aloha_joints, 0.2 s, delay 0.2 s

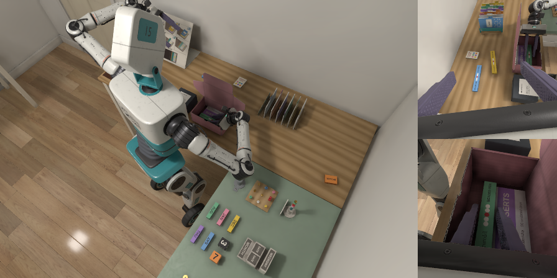R joints 30 44 -54 104 -85 64 -69, 342 -43 32, -19 74 -64, 97 25 0, 36. L joints 28 113 -19 110 -27 61 -58, 409 316 384, 38 -66 -64, -86 -50 0, 128. Torso joints 374. Base. Camera -237 -792 1382, 30 42 -86, 74 -66 -6
[0.489, 1.972, -0.333, 1.928, -0.466, 1.070, -1.012, 1.00, 0.524, 0.768, -0.942, 1.818, -1.481, 1.117, -1.210, 0.28, 0.374, 0.000, 0.000, 0.000]

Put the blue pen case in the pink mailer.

[0.378, 1.810, -0.314, 1.893, -0.556, 1.056, -1.112, 0.69, 0.579, 0.815, -0.908, 1.930, -1.450, 1.159, -1.097, 0.28, 0.374, 0.000, 0.000, 0.000]
